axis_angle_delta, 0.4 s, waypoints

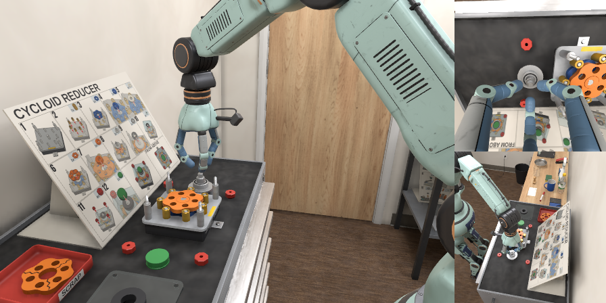R 468 -291 1045, -1 0 -100, 51 86 0, 28, tips 0 -23 146, 19 11 146, -19 11 146. Base. Camera 222 431 1380, 22 -90 -37, -97 -24 0

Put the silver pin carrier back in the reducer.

position: 0.0 0.1 -1.5; rotation: -0.03 0.00 -1.00 0.5; gripper: 3.3; thumb: 0.0 -0.2 0.0; index: 0.3 0.1 0.1; middle: -0.3 0.1 0.1
base: 0.0 0.0 0.0
